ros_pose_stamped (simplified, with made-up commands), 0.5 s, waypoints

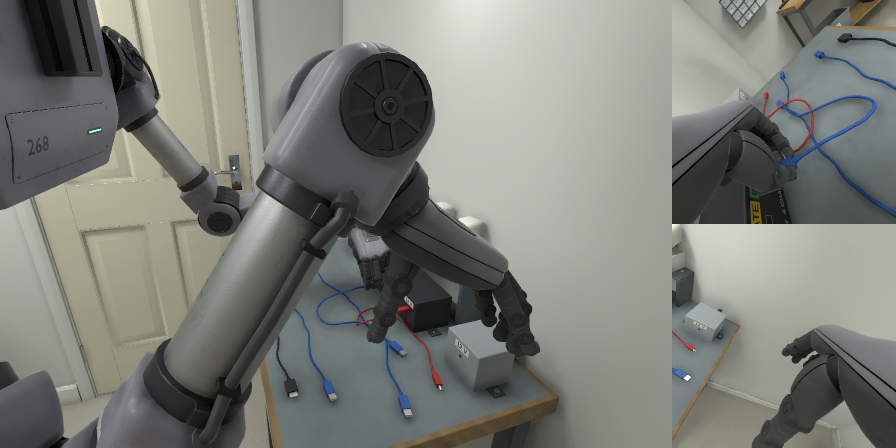R 489 -225 296, 0 0 -100, 100 0 0, 96, tips 15 -12 123, 26 105 124, 5 106 125, -16 106 122, -40 102 103. L 526 258 54, 9 -4 -100, -19 98 -5, 9, tips 14 -36 124, 22 -59 125, 5 -60 125, -12 -43 55, -28 -40 51. Base. Camera 359 -495 514, 11 92 -37, 99 -12 0
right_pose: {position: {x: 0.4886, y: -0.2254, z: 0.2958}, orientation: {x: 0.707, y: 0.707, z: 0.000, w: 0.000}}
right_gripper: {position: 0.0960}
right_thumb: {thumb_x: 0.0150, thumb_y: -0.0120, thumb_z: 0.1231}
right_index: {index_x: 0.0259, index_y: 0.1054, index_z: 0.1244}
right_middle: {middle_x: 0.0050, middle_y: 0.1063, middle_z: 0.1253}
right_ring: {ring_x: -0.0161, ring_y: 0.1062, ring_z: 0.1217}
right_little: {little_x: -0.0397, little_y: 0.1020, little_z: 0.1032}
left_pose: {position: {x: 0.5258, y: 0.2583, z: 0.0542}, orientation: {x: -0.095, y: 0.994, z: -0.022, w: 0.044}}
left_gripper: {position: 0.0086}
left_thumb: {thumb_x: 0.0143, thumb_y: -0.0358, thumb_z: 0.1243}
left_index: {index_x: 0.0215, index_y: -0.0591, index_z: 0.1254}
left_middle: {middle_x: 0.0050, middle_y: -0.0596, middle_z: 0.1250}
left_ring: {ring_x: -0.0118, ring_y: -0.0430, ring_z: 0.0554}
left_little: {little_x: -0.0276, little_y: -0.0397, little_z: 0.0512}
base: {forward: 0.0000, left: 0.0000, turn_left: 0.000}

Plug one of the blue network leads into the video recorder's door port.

left_pose: {position: {x: 0.5385, y: 0.2596, z: 0.0552}, orientation: {x: -0.106, y: 0.993, z: -0.014, w: 0.040}}
left_gripper: {position: 0.0000}
left_thumb: {thumb_x: 0.0204, thumb_y: -0.0729, thumb_z: 0.1052}
left_index: {index_x: 0.0195, index_y: -0.0380, index_z: 0.1162}
left_middle: {middle_x: 0.0050, middle_y: -0.0408, middle_z: 0.1153}
left_ring: {ring_x: -0.0116, ring_y: -0.0426, ring_z: 0.0557}
left_little: {little_x: -0.0274, little_y: -0.0397, little_z: 0.0512}
